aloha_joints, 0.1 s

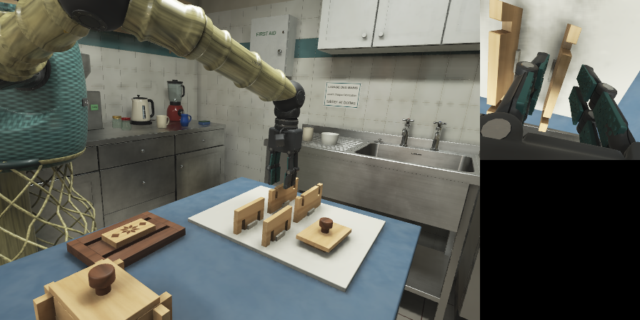R joints 110 51 52 87 -76 -70 -11, 818 -418 97, 0 0 -100, -65 76 -1, 38. Torso joints 736. Base. Camera 524 -1144 349, 22 94 -25, 98 -21 4
[1.928, 0.893, 0.915, 1.526, -1.324, -1.218, -0.188, 0.34, 0.736, 0.000, 0.000, 0.000]

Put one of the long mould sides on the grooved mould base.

[1.898, 0.893, 0.919, 1.522, -1.339, -1.194, -0.184, 0.34, 0.737, 0.000, 0.000, 0.000]
